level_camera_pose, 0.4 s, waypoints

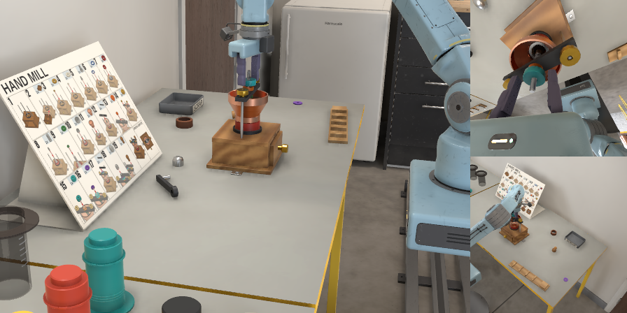R 49 354 1489, 1 100 -1, 54 0 84, 46. Base. Camera 1312, 1 35 94, 100 -2 0
R512588622501600499554500584046 B500500500

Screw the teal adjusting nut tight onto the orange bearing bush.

R512588622501600499548500588046
